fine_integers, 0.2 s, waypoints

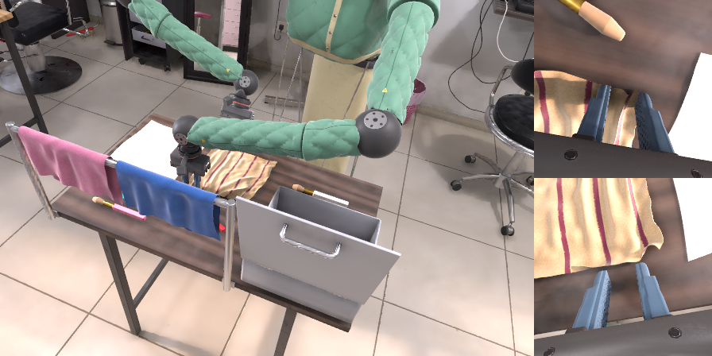R 489 -104 781, 55 16 -82, 28 -96 0, 28. L 733 -53 775, 0 1 -100, 28 -96 -1, 28. Camera 1330 587 1653, -62 -38 -69, -60 80 10
48881,-10404,78127,-28885,-4121,-9065,2776,73336,-5288,77548,-31035,-4505,-10,2784

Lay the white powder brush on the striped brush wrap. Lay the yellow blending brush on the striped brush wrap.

48862,-10210,78107,-28885,-4121,-9061,2776,73329,-5293,77545,-31036,-4507,-12,2784
